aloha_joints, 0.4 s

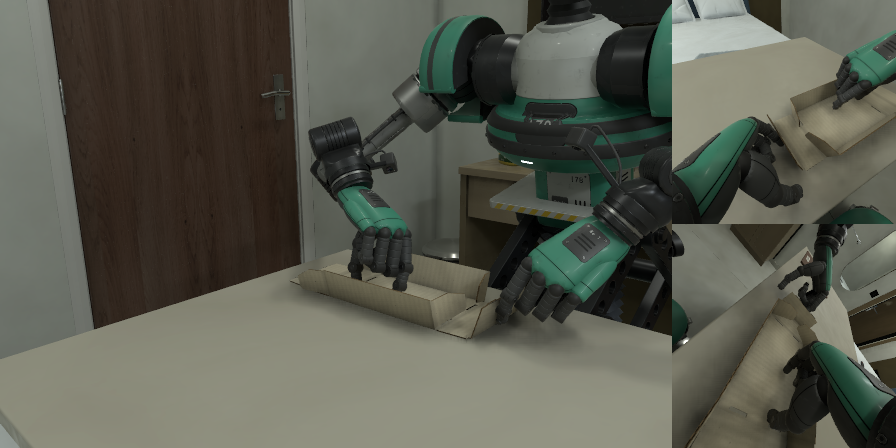R joints 47 37 -41 113 69 -75 -42, 465 -50 16, 20 1 -98, 1 100 1, 38, tips 12 9 123, 13 80 125, 6 43 73, -10 41 65, -21 39 59. L joints 27 78 -34 135 66 -43 57, 405 142 24, -17 -52 -84, -98 14 12, 41, tips 15 -9 124, 15 -86 125, 6 -43 75, -10 -40 66, -21 -39 60. Torso joints 182. Base. Camera 1052 521 319, -65 -72 -25, -74 67 -3
[0.466, 1.368, -0.585, 2.354, 1.160, -0.758, 0.986, 0.43, 0.015, -0.009, 0.124, 0.015, -0.086, 0.125, 0.006, -0.043, 0.075, -0.010, -0.040, 0.066, -0.021, -0.039, 0.060, 0.812, 0.647, -0.713, 1.981, 1.207, -1.316, -0.734, 0.40, 0.012, 0.009, 0.123, 0.013, 0.080, 0.125, 0.006, 0.043, 0.073, -0.010, 0.041, 0.065, -0.021, 0.039, 0.059, 0.182, 0.000, 0.000, 0.000]

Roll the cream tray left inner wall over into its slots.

[0.589, 1.252, -0.586, 2.352, 1.151, -0.985, 0.998, 0.24, 0.015, -0.021, 0.124, 0.014, -0.073, 0.125, 0.007, -0.043, 0.075, -0.010, -0.040, 0.066, -0.021, -0.039, 0.060, 0.795, 0.642, -0.728, 1.948, 1.206, -1.303, -0.764, 0.41, 0.015, 0.010, 0.124, 0.015, 0.084, 0.126, 0.006, 0.043, 0.072, -0.010, 0.041, 0.064, -0.021, 0.039, 0.059, 0.181, 0.000, 0.000, 0.000]
